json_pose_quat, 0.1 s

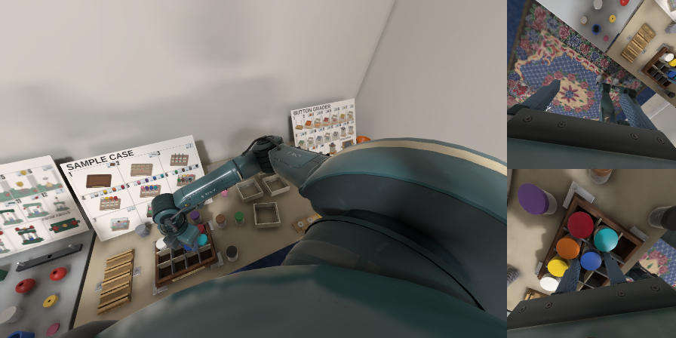R 411 -74 837, -1 0 -100, -92 -40 0, 44. L 373 338 1128, 0 0 -100, 0 -100 0, 110. Base. Head -45 43. Camera 88 -58 1406, 52 -52 -68, -71 -71 0
{"right": {"position": [0.411, -0.074, 0.837], "rotation": [0.001, 0.837, -0.548, -0.003], "gripper": 0.044}, "left": {"position": [0.373, 0.338, 1.128], "rotation": [0.000, 1.000, 0.001, 0.000], "gripper": 0.110}, "base": [0.000, 0.000, 0.000], "head": [-0.783, 0.750]}

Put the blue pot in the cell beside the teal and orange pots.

{"right": {"gripper": 0.048}}
